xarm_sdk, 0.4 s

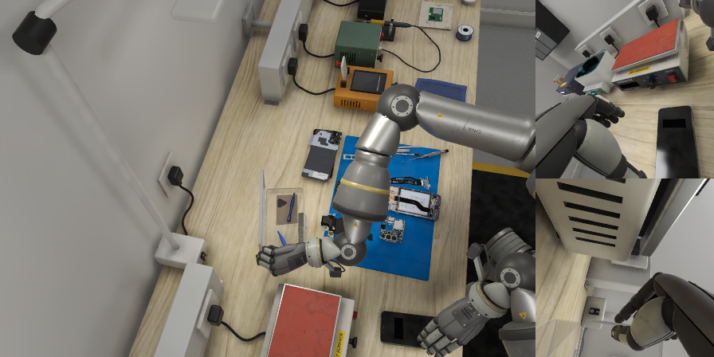R 824 -429 72, 38 -81 -44, 91 26 31, 0, tips 11 29 104, 14 43 106, 5 37 61, -8 33 54, -18 33 49. L 607 -95 122, 0 0 -100, -100 0 0, 81, tips 13 10 103, 18 -89 104, 3 -89 105, -11 -90 102, -24 -88 86. Camera 936 -30 1071, -19 -48 -85, -86 50 -9
right.set_servo_cartesian([824.4, -428.8, 72.4, 144.9, 57.3, 75.6])
right.set_gripper_position(0)
right.move_thumb(10.7, 28.6, 104.1)
right.move_index(13.9, 43.5, 105.5)
right.move_middle(5.5, 36.6, 60.7)
right.move_ring(-8.5, 33.5, 54.0)
right.move_little(-18.0, 32.9, 48.6)
left.set_servo_cartesian([607.0, -95.5, 121.7, -179.9, -0.1, -89.9])
left.set_gripper_position(850)
left.move_thumb(12.6, 10.3, 103.3)
left.move_index(17.7, -89.0, 104.3)
left.move_middle(3.4, -89.5, 105.3)
left.move_ring(-10.6, -90.1, 102.1)
left.move_little(-23.6, -87.9, 85.7)

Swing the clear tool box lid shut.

right.set_servo_cartesian([822.1, -432.6, 98.9, 152.5, 54.5, 82.6])
right.set_gripper_position(72)
right.move_thumb(11.4, 23.1, 104.2)
right.move_index(13.0, 51.3, 106.2)
right.move_middle(5.5, 36.6, 61.3)
right.move_ring(-8.6, 33.6, 54.5)
right.move_little(-17.3, 32.9, 49.2)
left.set_servo_cartesian([606.9, -95.6, 121.9, -179.9, -0.1, -89.9])
